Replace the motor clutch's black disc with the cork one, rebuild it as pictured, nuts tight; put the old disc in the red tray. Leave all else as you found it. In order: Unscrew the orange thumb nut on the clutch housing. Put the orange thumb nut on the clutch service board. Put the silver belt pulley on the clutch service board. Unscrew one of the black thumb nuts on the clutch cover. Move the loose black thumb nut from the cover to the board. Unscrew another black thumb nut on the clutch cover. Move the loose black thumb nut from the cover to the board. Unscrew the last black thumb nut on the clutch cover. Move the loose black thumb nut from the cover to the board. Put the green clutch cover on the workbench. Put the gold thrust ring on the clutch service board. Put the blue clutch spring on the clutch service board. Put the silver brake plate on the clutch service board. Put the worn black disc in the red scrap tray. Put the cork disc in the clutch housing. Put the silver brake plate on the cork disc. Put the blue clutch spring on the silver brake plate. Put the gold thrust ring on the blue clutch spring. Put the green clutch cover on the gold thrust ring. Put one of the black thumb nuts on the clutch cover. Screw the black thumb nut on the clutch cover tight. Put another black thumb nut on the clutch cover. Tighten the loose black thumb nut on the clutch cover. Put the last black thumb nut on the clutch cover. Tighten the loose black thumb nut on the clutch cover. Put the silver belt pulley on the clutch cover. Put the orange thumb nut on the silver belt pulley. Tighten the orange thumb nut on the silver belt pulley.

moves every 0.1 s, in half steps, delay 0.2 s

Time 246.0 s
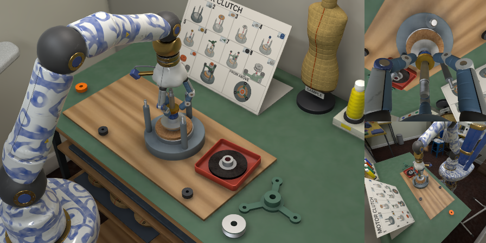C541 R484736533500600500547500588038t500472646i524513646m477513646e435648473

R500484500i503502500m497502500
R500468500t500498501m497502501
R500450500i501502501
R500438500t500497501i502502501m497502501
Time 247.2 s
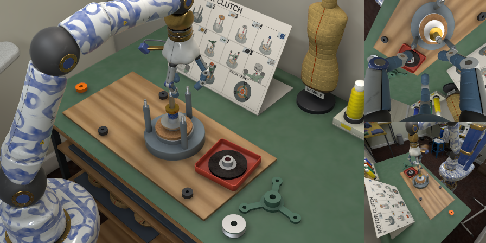C541 R498712519499600501558500582055t500464647i531518647m469518646e434647469

R573500431498522498500
R573500429500522498500
R571502428500522500500
R573506429498524500500
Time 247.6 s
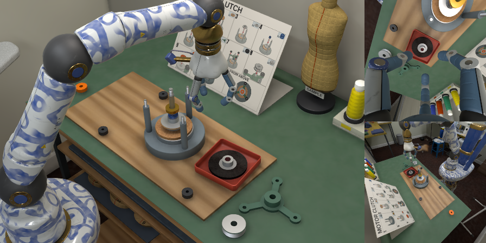C541 R512712505499600501569500573055t500464647i531518647m469518646e441650466

R573514431498524498500
R571522432500524498500e548532480
R567534434500524500500e548536478
R562548438500524500500
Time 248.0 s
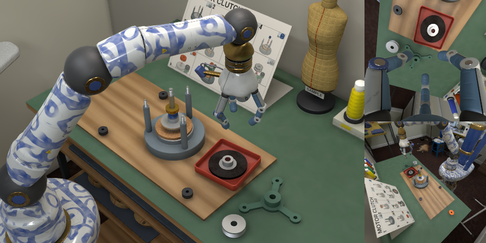C541 R528715489499600500581500559055t500464647i531518647m469518646e452656463

R555560447498522498500
R549572454498522498500
R538584461500522498500
R529590471500520498500
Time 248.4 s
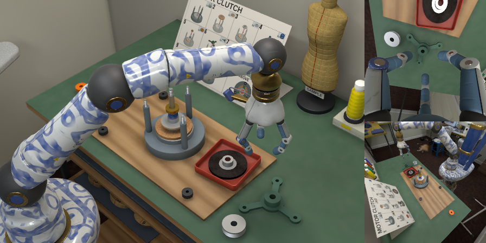C541 R541731476499600500591501542055t500464647i531518647m469518646e462665460

R518590484500518498500
R511584491500518500500
R505564494500516500500
R500542498500514498500
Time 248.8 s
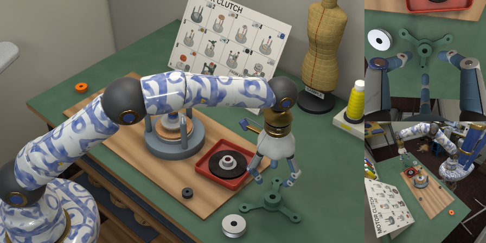C541 R545750472499600500596501528055t500464647i531518647m469518646e467671458

R500520500498508498500
hold
R500500500500500500500
hold
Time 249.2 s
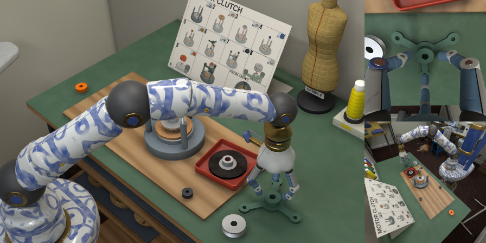C541 R545754472500600500597500523055t500464647i531518647m469518646e468672459

hold
R500508502
R498518502500502500500
R498528500
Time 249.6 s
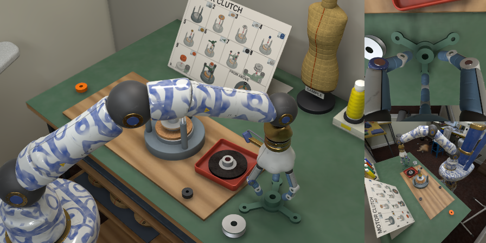C541 R545756472500600500597500523055t500464647i531518647m469518646e468672459

R500534500500502500500
R500530500
R500520500
R498510500
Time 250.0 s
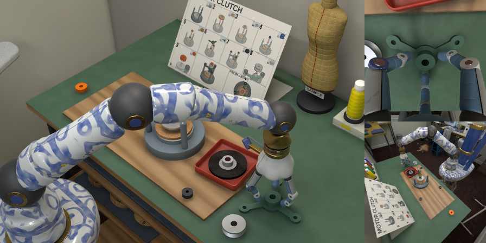C541 R545762472499600500598501522055t500464647i531518647m469518646e469674459

hold
hold
Rt500503500i498499500m501499500
Rt500508500i493496500m506496500
Rt500511500i490494500m510494500
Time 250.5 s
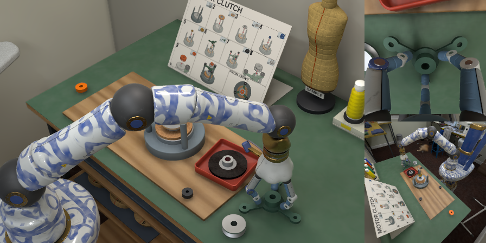C541 R545763472499600500598501522055t500465647i531518647m469518646e469674459

Rt500505500i495497500
Rt500505500i495497500m504498500
Rt500504498i496498498m503498498
Rt500508497i490495496m508495497
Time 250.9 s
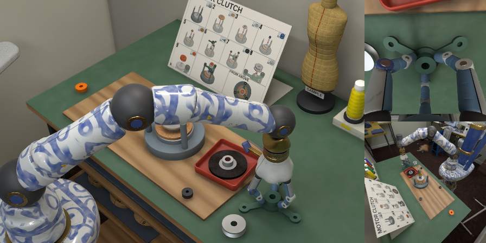C541 R545763472499600500598501522038t500474646i523513647m476514646e469674459

Rt500512495i485492493m514492494
Rt500509497i489494495m511494495
hold
Rt500508497
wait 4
R500496498
hold
R500498500
hold
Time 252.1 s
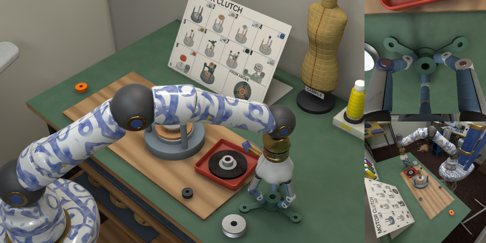C541 R545763472499600500598501522037t500475646i522513646m476514646e469674459

hold
R500482500
R500464500500502500500
R498440502500504500500
R496420504500504500500i488494495m512493495
R491404509500506500500t500510496i487493494m513492494
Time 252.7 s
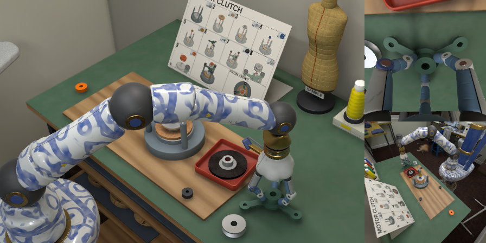C541 R545758472500600500598500521037t500475646i522513646m476514646e468672459

R487398515500508500500t500511495i485493493m515491493
R478398520500506500500t500512495i484492493m516491493
R471402527500506500500
R462410539500508502500
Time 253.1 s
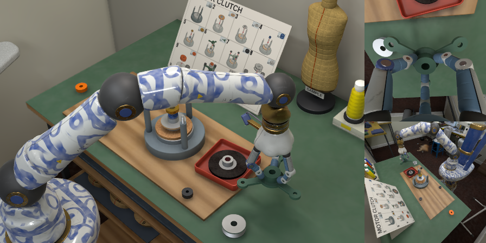C541 R542737474500600500599500516036t500475646i522513646m476513646e462665461

R453420548500510502500e465468511
R442434557500508500500e457464512
R436446560500508500500
R429460568500508502500
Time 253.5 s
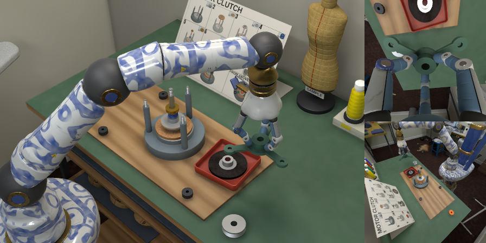C541 R533718484500600500600500510036t500475646i522513646m476513646e453658464

R427474571500510502500
R425486573502510502500
R425494573502508500500
R425496573500508500500
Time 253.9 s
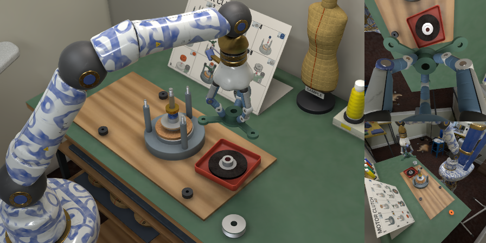C541 R518710499500600500600500503036t500475646i522513646m476513646e442650468

R423498573500508502500
R425498575500508502500
R427498573500508500500
R429500570502506500500
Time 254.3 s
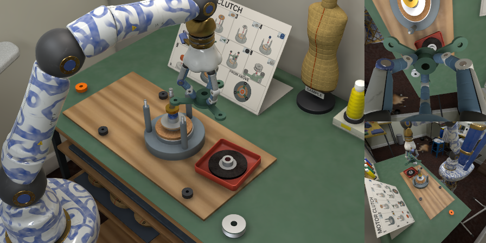C541 R501710516500600500600500497036t500475646i522513646m476513646e432646471

R434502562502506502500
R451506546500506502500
R471510529
R487506513502502500500
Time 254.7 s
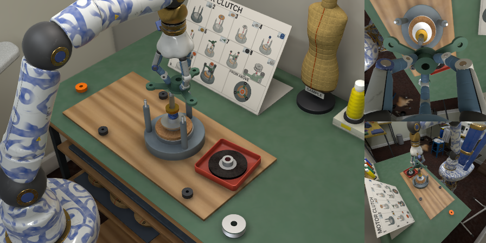C541 R485711531500600499600500491036t500475646i522513646m476513646e427645474

hold
hold
hold
hold
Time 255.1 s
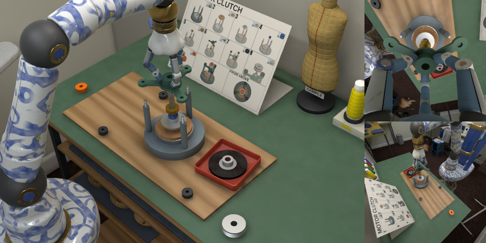C541 R483712533500600500599500490036t500475646i522513646m476513646e427645475

hold
R500500500
R500502500
R498504500
R498506500500502500500
R500506502
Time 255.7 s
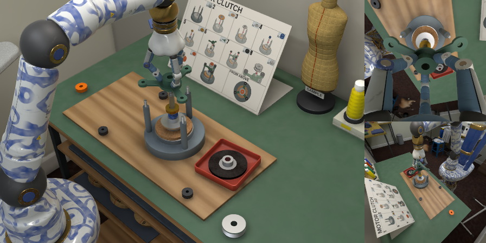C541 R483712533500600500599500490036t500475646i522513646m476513646e427645475

R500508500
R500508500i484493493m517492493
R500508500
R500510500
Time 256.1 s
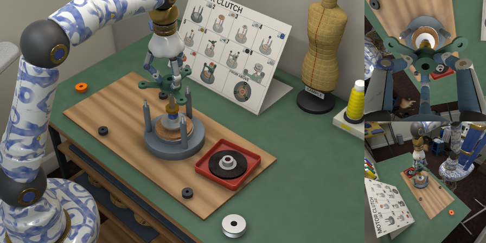C541 R483714533500600500599500489036t500475646i522513646m476513646e427645475

R500510500
R500510500
R500510500
R500508498
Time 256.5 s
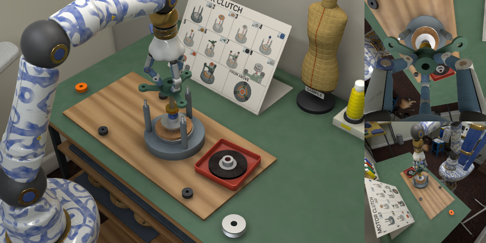C541 R483717533500600500599500489036t500475646i522513646m476514646e427645475

R500508498
R500510500
R500510500
R500510500
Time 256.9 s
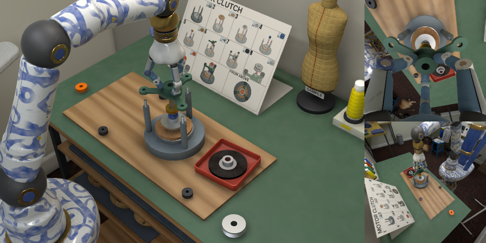C541 R483719533500600500599500489036t500475646i522513646m476514646e428645475

R498510500
R498510500
R500508500
R500508500
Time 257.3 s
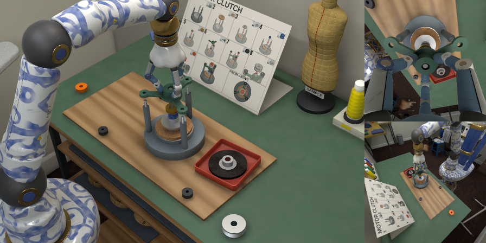C541 R483722533500600500599500489036t500475646i522513646m476514646e428645475

R500510500
R500510500
R500508500
R500508500
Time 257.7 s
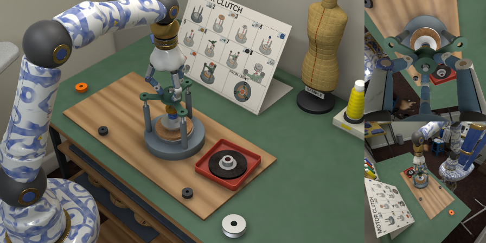C541 R483724533500600500599500489036t500475646i522513646m476514646e428646476

R500510500
R500510500
R500510500
R500510500
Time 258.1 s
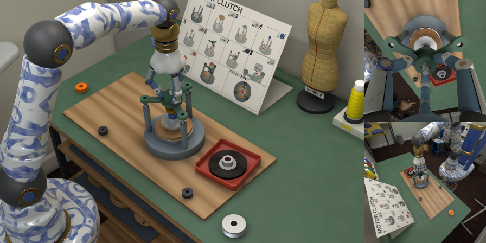C541 R483727533500600500599500489036t500475646i522513646m476514646e429646476

R500510500
R498510500
R498510500
R500508500
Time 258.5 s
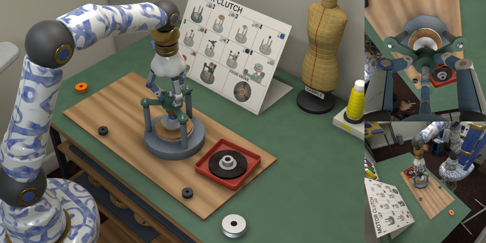C541 R483729533500600500599500489036t500475646i522513646m476514646e429646476

R500508500
R500508500
hold
R500498500
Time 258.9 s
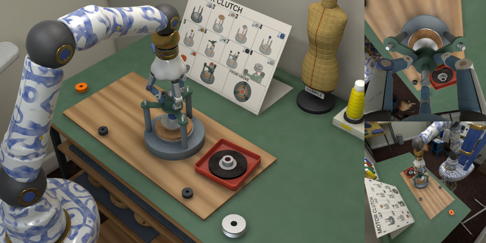C541 R483731533500600500599500489036t500476646i522513646m476514646e429646476

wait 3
Rt499510496i484494493m517491492
hold
R500500500i485494494m515492493
Rt500504499i493497498m507496498
R500500500500498500500t500499500i501500500m500500501
Rm499501500
Rt500498500i501501500m499501500
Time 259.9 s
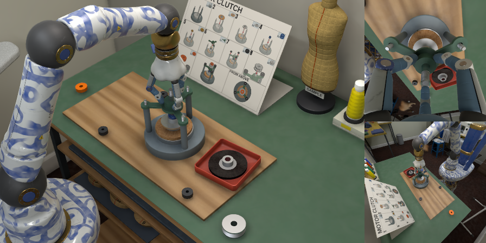C541 R483731533500600500599500489037t500475646i522513646m476514646e429646476

Rt500498500i502501500m499501500
Rt500496500i503502500m497502500
Rt500492500i507504500m494504500
Rm495503500
Rm497501500
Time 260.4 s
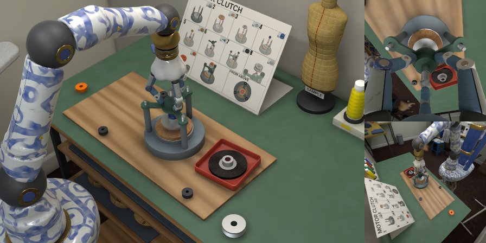C541 R483731533500600500599500490047t500469646i527516646m472517646e429646476

R500498498t500498500
R500488498
R500472500
R500454500
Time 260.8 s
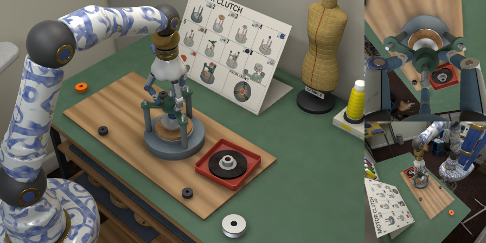C541 R483731533500600500599500490055t500465646i531518646m469518646e429646476

R500442500
R501438490500498500500
R504440474500496500500i499499500m501500500
R509458447498494500500t500504500i496497500m504498500
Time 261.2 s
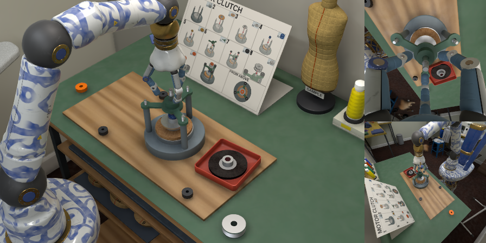C541 R483718532500600501600500490056t500464646i531518646m469518646e427645475

R514480419498492502500
R517492403500492502500t500504500i496498500m504498500
R517498401500490500500t500504500i496498500m504498500
R517504403498488500500t500504500i496498500m504498500
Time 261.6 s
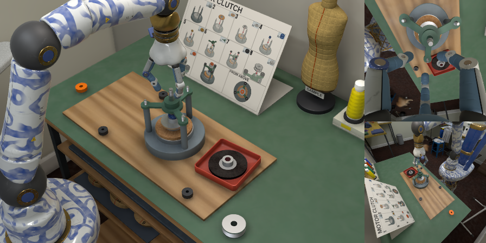C541 R485712519500600500600500495048t500468646i528516646m472516646e421642468

R517510403498488500500t500499500i499500500m501500500
R517524407498488500500t500504499i494497498m505497498
R514540415498488500500t500502500i499499500m501499500
R511560429498488500500t500504499i495497498m505497498
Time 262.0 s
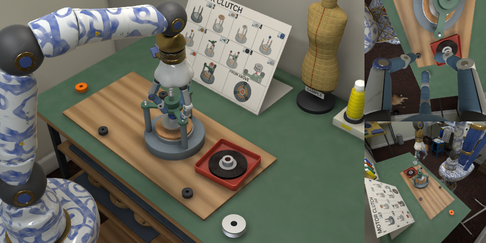C541 R489714497500600501600500504042t500470646i524514646m475515646e416640462

R509576443500488500500t500498501i502501501m498501501
R508586457500488500500t500501500i498499500m502499500
R505592470498490500500t500498501i502501501m498501501
R502590482498490500500t500502500i498499500m502499500
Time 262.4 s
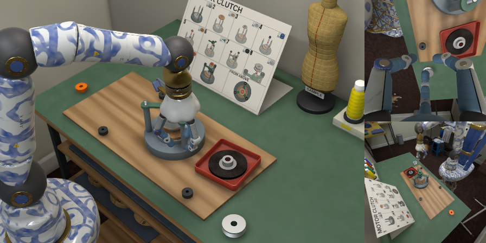C541 R491729483499600501599501514036t500473646i522513646m478513646e419641460

R501586488500490498500t500500501i502501501m499501501
R501568494500492498500
R500544498500492500500
R500524500
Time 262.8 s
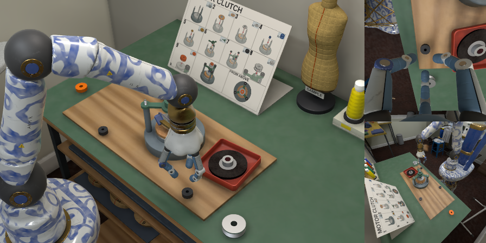C541 R492749479499600500598501521036t500473647i522513646m478513646e426643461

hold
hold
R500508502
R498520502
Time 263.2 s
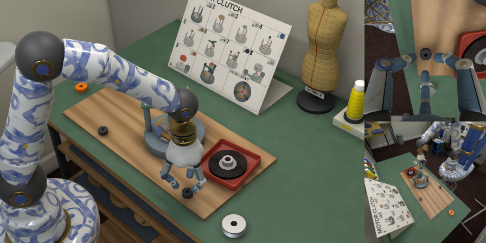C541 R492753479499600500597501524038t500473647i523513647m477514647e428643462

R498530502
R500534502
R500530500
R500520500
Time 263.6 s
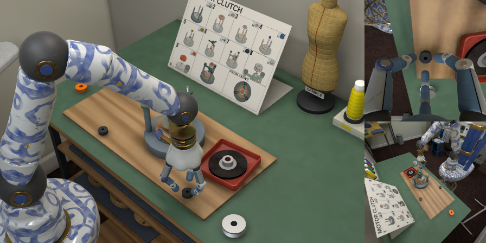C541 R491758479499600500597501524038t500473647i523514647m477514647e432645463

R500510500
hold
hold
Rt500504500i497498500m503498500
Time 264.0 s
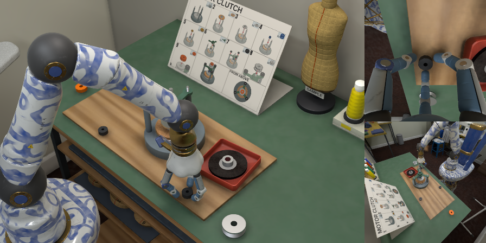C541 R492762479499600500597501524038t500473647i523514647m477514647e433646463

Rt500506500i495497500m504497500
Rt500506500m505497500
Rt500505500i495497500m505497500
Rt500503499i497498499m503498499
Rt500507497i491495496m508495496
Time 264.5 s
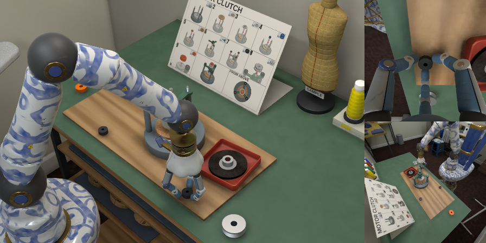C541 R492762479499600500597501524028t500479647i519511647m481511647e433645463

Rt500512494i486492492m514492492
Rt500513494i484491491m516491491
hold
hold
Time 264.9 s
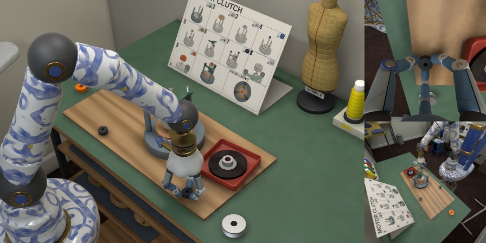C541 R492762479499600500597501524024t500481646i517510646m483510646e433645463

R500484500500492500500
R500468500500482500500
R500450502500462500500
R500434502500442500500
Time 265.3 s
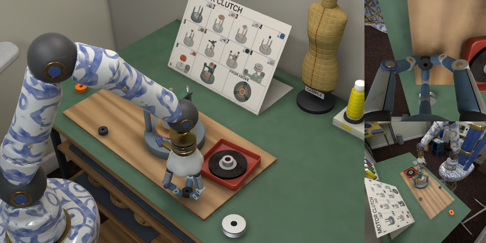C541 R492760479499600500596501528023t500481646i517510646m483510646e431645462

R500428504500428500500
R501426506500420500500
R501426508500412500500
R499426512500406500500
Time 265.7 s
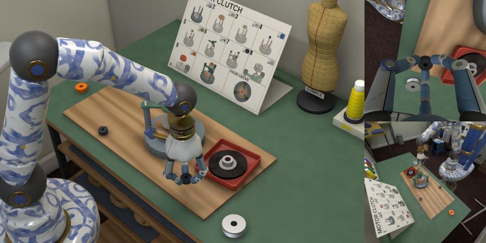C541 R492745480500600500573500569023t500481646i517510646m483510646e423642460

R498428518500402502500
R500430524500398502500
R501434532500396500500
R500440540500396500500
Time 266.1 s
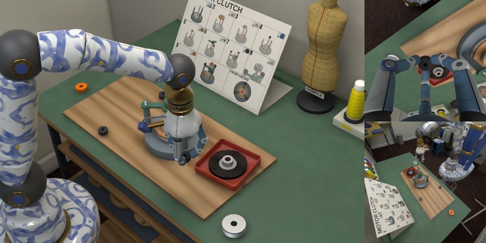C541 R491729483500600500508500600023t500481646i517510646m483510646e418640459

R499452552500398500500
R498468564500400500500
R497484570500404500500
R499494574500406500500
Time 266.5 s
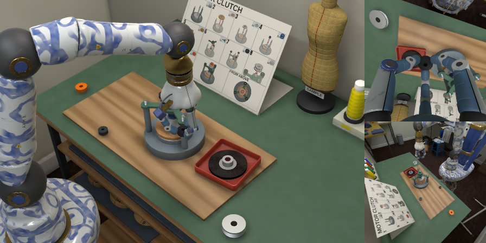C541 R491716495500600499428500569023t500481646i517510646m483510646e419641461

R497500574502412500500e535510509
R497504572502420500500
R499508554502428500500
R499512536502438500500
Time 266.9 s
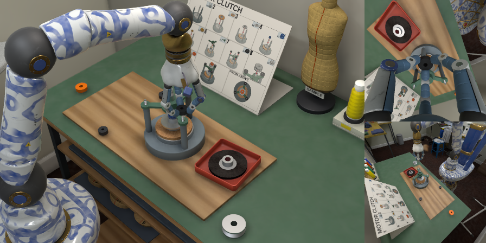C541 R491716511500600499400500509023t500481646i517510646m483510646e426643464

R498508516502464500500
hold
hold
hold
